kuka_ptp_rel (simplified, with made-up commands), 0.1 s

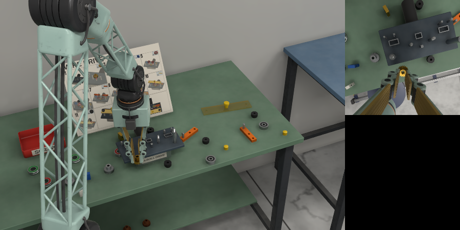R joints 40 13 136 -1 31 -18, 390 -306 103, 0 0 -100, -38 -93 1, 16. Torso joints 9. Base. Camera -893 1 1298, 75 -26 -61, -36 -93 -4

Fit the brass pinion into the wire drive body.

PTP_REL {A1 0.02, A2 -0.61, A3 -0.82, A4 -0.07, A5 1.28, A6 6.91}
GRIP(0.0)
